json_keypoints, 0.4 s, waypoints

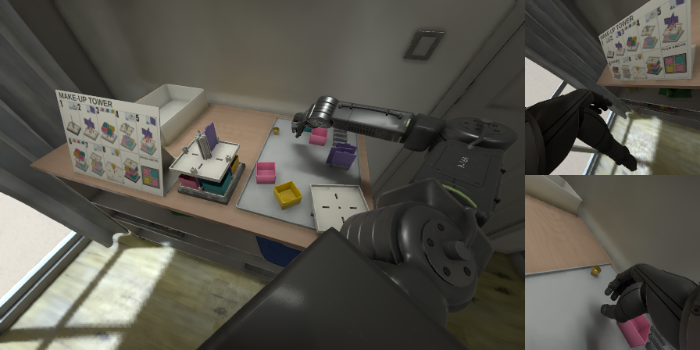R 489 -511 113, 18 -5 -98, 87 -45 18, 14, tips 13 26 105, 20 53 105, 5 53 105, -8 34 56, -18 33 50. L 503 263 248, 0 0 -100, -100 0 0, 81, tips 13 10 103, 18 -89 104, 3 -90 105, -11 -90 102, -24 -88 86. Base. Head -38 49. Camera 114 -49 527, 52 -40 -76, -61 -79 0
{"right": {"points": [467.6, -505.3, 231.3, 474.2, -503.7, 110.3, 504.1, -519.1, 116.5], "thumb": [12.9, 25.9, 104.5], "index": [19.8, 52.6, 105.4], "middle": [5.1, 52.8, 105.1], "ring": [-8.5, 33.8, 55.8], "little": [-17.6, 33.2, 49.9]}, "left": {"points": [503.7, 263.3, 367.9, 453.1, 263.3, 248.0, 553.7, 263.4, 247.7], "thumb": [12.7, 10.3, 103.3], "index": [17.8, -89.0, 104.3], "middle": [3.3, -89.5, 105.3], "ring": [-10.6, -90.1, 102.1], "little": [-23.7, -87.9, 85.7]}, "base": [0.0, 0.0, 0.000], "head": [-0.662, 0.854]}

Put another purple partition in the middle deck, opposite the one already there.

{"right": {"points": [350.2, -609.7, 235.9, 350.6, -610.8, 114.7, 368.9, -639.2, 119.8], "thumb": [12.9, 25.3, 104.5], "index": [19.9, 52.5, 105.4], "middle": [5.2, 52.5, 105.5], "ring": [-8.5, 33.9, 55.4], "little": [-17.9, 33.2, 49.6]}, "left": {"points": [503.5, 263.0, 367.9, 452.9, 263.2, 248.1, 553.5, 263.3, 247.8]}, "base": [0.0, 0.1, 0.000], "head": [-0.660, 0.853]}
